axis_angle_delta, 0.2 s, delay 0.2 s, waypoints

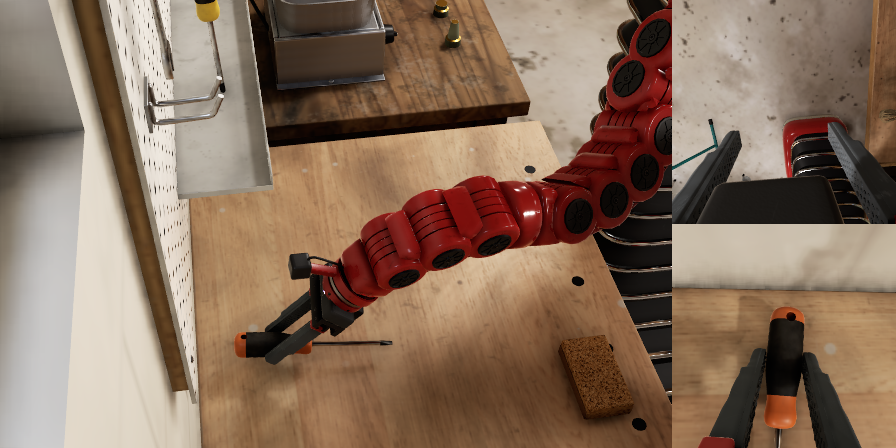R 279 -791 919, -5 -65 -76, -100 9 0, 33. L 655 168 1148, 0 0 -100, 0 -100 0, 80. Camera 956 -811 1895, -67 10 -74, 15 99 0

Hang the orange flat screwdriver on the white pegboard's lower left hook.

right position: 4.6 0.5 9.4; rotation: -0.69 0.72 0.11 7.0; gripper: 2.3
left position: 0.0 0.0 0.0; rotation: -0.74 -0.67 -0.10 0.1
